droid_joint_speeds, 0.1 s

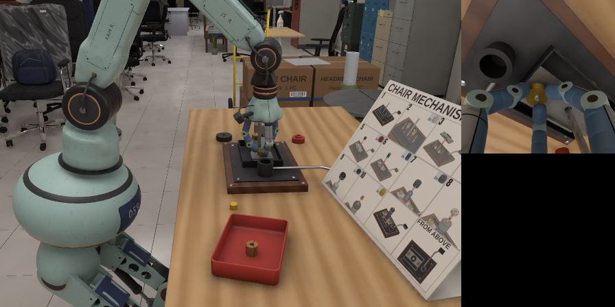R joints -5 10 114 6 46 -111, 395 60 911, -2 9 -100, -37 93 9, 20, tips 0 -19 147, 15 9 145, -14 10 146. Torso joints 194. Base. Camera 454 -907 1304, -14 91 -39, 99 15 0

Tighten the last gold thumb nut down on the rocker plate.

[0.00, -0.01, 0.03, -0.03, -0.03, 2.20, 0.96, 0.000, 0.000, 0.000, 0.000, 0.000, 0.000, 0.000, 0.000, 0.000, 0.000, 0.000, 0.000, 0.00]
